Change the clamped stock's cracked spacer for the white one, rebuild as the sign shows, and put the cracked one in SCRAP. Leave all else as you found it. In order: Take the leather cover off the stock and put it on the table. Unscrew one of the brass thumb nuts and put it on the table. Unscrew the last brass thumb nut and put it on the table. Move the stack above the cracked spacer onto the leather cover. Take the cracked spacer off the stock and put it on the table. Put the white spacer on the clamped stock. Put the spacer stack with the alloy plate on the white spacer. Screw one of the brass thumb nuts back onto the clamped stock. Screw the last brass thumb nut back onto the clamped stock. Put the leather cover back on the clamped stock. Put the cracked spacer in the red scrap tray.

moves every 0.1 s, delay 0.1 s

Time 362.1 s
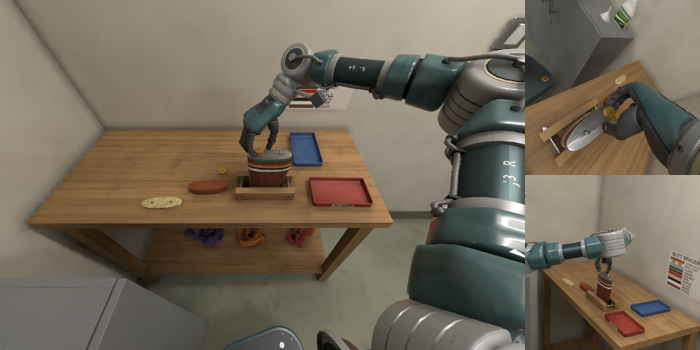C548 R502594354500600500415500448034t515523624i524572625m506571625r490541564l478540558e585536313 E482548

R501501498500445499500e442504524
R502500498501444499500
R502500498501444499500l501499501
R502500498501444498500
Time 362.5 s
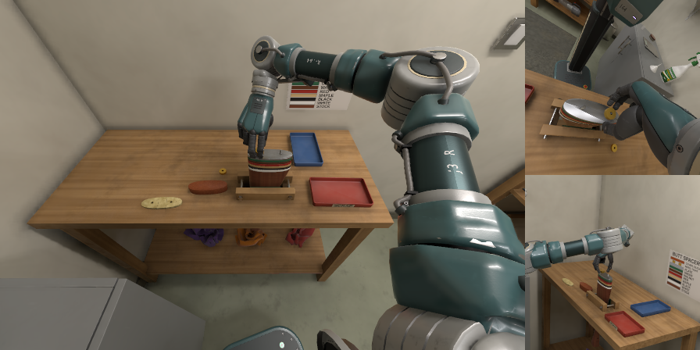C548 R502594354499600500480500402033t515523624i524571625m506571625r490541566l478540559e566538321 E482548

R502501498502444498500e452489505
R502501499502444498500e456478499
R502499499502444499500e465476496
R502500499502444499500e474478494
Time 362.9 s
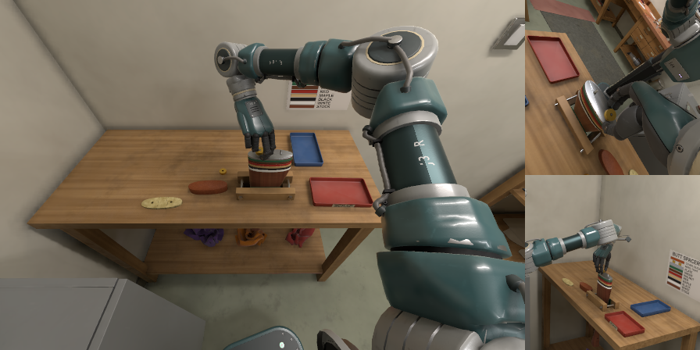C548 R502594354499600500566500425033t515523624i524571625m506571625r490541566l479539559e549530322 E482548

R502501499501444499500
R502501499501444499500
R501501499501444499500
R502500499501444499500e511489494
